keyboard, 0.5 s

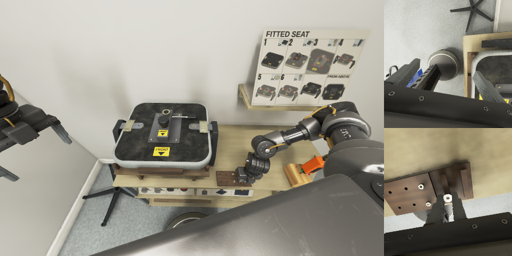R 276 715 233, 0 100 0, 100 0 -2, 17. L -388 300 158, -9 99 -14, 33 17 93, 110. Base. Head -15 50. Camera 752, 0 77 64, 100 0 0

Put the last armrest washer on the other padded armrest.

R> a24 r53 w19 e3 x17
